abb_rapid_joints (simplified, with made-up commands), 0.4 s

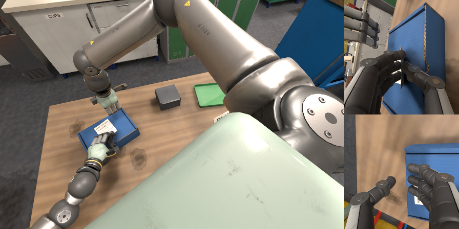R joints 100 15 -122 89 -56 -5 -17, 616 -80 136, 27 0 -96, -96 -1 -27, 20, tips 0 -20 145, 23 18 146, 0 18 146, -23 18 146. L joints 26 44 -79 117 16 -33 61, 495 -1 102, 69 -57 -45, -54 0 -84, 0, tips 0 7 144, 23 -3 144, 0 -7 146, -23 -3 146. Torso joints 807. Base. Head -39 57. Camera 109 -43 720, 42 -34 -84, -63 -78 0
T_ROB_R: MoveAbsJ [100.4,15.3,-122.2,89.0,-55.9,-4.9,-16.9], v10, fine, tool0;
T_ROB_R: g_MoveTo 20.4;
T_ROB_R: Set_thumb [0.0,-19.7,144.6];
T_ROB_R: Set_index [23.0,18.5,146.3];
T_ROB_R: Set_middle [0.0,18.4,146.5];
T_ROB_R: Set_ring [-23.0,18.2,146.4];
T_ROB_L: MoveAbsJ [26.3,43.8,-78.5,116.9,16.3,-32.8,60.8], v10, fine, tool0;
T_ROB_L: g_MoveTo 0.0;
T_ROB_L: Set_thumb [0.0,7.2,143.6];
T_ROB_L: Set_index [23.0,-2.5,144.3];
T_ROB_L: Set_middle [0.0,-6.8,145.8];
T_ROB_L: Set_ring [-23.0,-3.1,146.4];
Set_torso [806.9];
Set_base [0.0,0.0,0.0];
Set_head [-39.0,57.5];

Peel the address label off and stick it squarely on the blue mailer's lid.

T_ROB_R: MoveAbsJ [100.4,15.4,-122.3,88.8,-55.9,-4.8,-17.0], v10, fine, tool0;
T_ROB_R: g_MoveTo 20.2;
T_ROB_R: Set_thumb [0.0,-19.0,144.8];
T_ROB_R: Set_index [23.0,18.7,146.4];
T_ROB_R: Set_middle [0.0,18.2,146.5];
T_ROB_R: Set_ring [-23.0,17.9,146.5];
T_ROB_L: MoveAbsJ [26.4,43.6,-78.5,116.8,16.2,-32.9,60.8], v10, fine, tool0;
T_ROB_L: Set_thumb [0.0,1.6,140.7];
T_ROB_L: Set_index [23.0,-2.9,144.4];
T_ROB_L: Set_middle [0.0,1.7,141.9];
T_ROB_L: Set_ring [-23.0,-0.5,145.4];
Set_base [0.1,0.0,0.0];
Set_head [-38.8,57.4];
